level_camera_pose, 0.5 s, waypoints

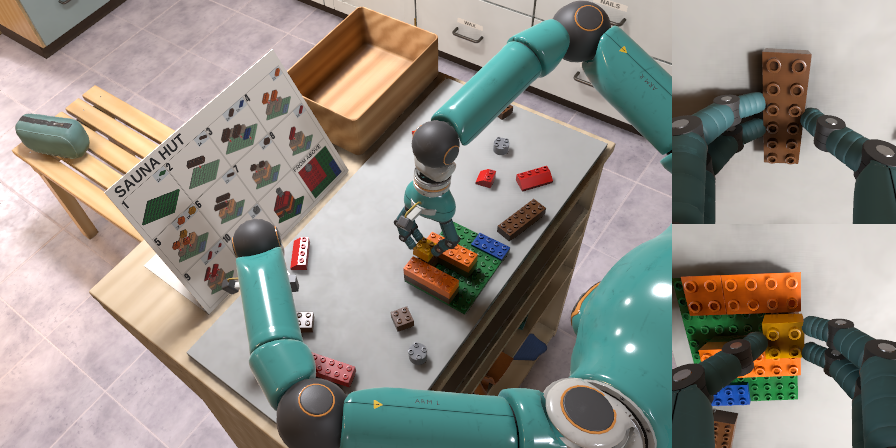R 32 1008 692, -9 99 -10, -81 -2 59, 25, tips 0 -21 145, 12 21 146, -12 21 147. L -225 1054 586, 0 100 -1, 7 1 100, 25, tips 0 21 145, 12 -21 146, -12 -21 146. Base. Camera 1951, -10 80 59, 99 13 0
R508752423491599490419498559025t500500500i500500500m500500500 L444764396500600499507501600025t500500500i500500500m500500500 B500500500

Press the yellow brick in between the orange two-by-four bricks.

R508755422499600501419499559011t500524489i500481493m500479493 L444764396500600499507501600011t500476490i500521491m500520493
